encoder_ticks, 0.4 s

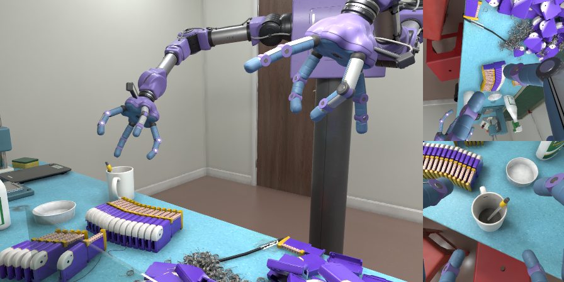R joints -29 88 95 -104 17 -45, 608 -610 916, 73 6 -68, -41 -76 -51, 149, tips 0 -85 179, 84 0 179, 0 84 179, -84 0 179. L joints 64 -17 45 52 -114 -86, 797 -48 1050, 17 -42 -89, 78 61 -14, 46, tips 0 33 179, 146 0 158, 0 -32 179, -146 0 157. Camera 1426 -2 1100, -92 -36 -18, -36 93 -1
1723,3048,3134,863,2241,1538,149,0,-85,179,84,0,179,0,84,179,-84,0,179,2773,1859,2557,2638,753,1074,46,0,33,179,146,0,158,0,-32,179,-146,0,157

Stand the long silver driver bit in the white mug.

done
